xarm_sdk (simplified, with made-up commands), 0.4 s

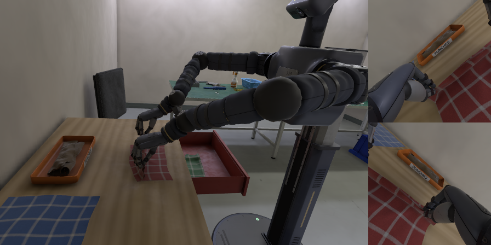R 642 -126 862, 21 2 -98, 97 9 21, 0, tips 15 41 125, 22 51 126, 3 49 126, -12 47 122, -27 49 109. L 645 88 862, 21 -2 -98, -97 11 -21, 0, tips 15 -40 125, 21 -53 126, 4 -51 126, -13 -47 122, -28 -49 109. Base. Camera 650 769 1279, -19 -91 -36, -98 17 9
right.set_servo_cartesian([642.3, -125.5, 861.6, 167.9, -0.2, 95.6])
right.set_gripper_position(0)
right.move_thumb(15.0, 40.7, 125.5)
right.move_index(22.3, 50.8, 125.9)
right.move_middle(2.8, 48.6, 125.9)
right.move_ring(-12.3, 47.3, 121.8)
right.move_little(-27.3, 49.0, 109.3)
left.set_servo_cartesian([645.2, 88.0, 861.8, -168.0, 0.0, -96.6])
left.set_gripper_position(0)
left.move_thumb(14.6, -40.3, 124.9)
left.move_index(21.5, -52.9, 126.4)
left.move_middle(4.3, -51.5, 125.6)
left.move_ring(-12.7, -46.7, 121.9)
left.move_little(-27.9, -48.9, 109.4)
base.move(0.0, 0.0, 0.0)

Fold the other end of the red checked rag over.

right.set_servo_cartesian([611.4, -125.4, 863.3, 160.3, -0.2, 95.5])
right.move_thumb(16.0, 59.7, 118.6)
right.move_index(20.5, 41.4, 122.6)
right.move_middle(4.6, 43.1, 123.4)
right.move_ring(-12.4, 47.2, 121.8)
right.move_little(-27.3, 48.5, 109.2)
left.set_servo_cartesian([611.7, 89.2, 863.4, -160.1, -0.1, -96.6])
left.move_thumb(16.7, -57.9, 118.3)
left.move_index(20.2, -41.9, 122.3)
left.move_middle(4.6, -46.2, 122.9)
left.move_ring(-12.7, -47.5, 121.9)
left.move_little(-27.8, -48.8, 109.4)
base.move(0.1, 0.0, 0.0)
